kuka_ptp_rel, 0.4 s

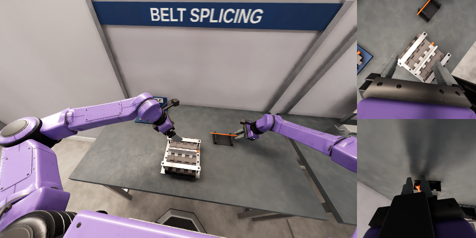R joints 102 49 50 78 115 51 -99, 608 -288 878, 21 37 -90, -97 -2 -23, 23. L joints 93 55 93 123 68 77 -12, 463 81 1044, 24 -41 -88, -86 -51 0, 92. Torso joints 779. Base. Camera 129 12 1495, 67 10 -73, 15 -99 0

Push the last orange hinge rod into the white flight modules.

R: PTP_REL {A1 0.79, A2 0.20, A3 -0.09, A4 0.35, A5 -0.25, A6 0.56, A7 0.16}
R: GRIP(0.3)
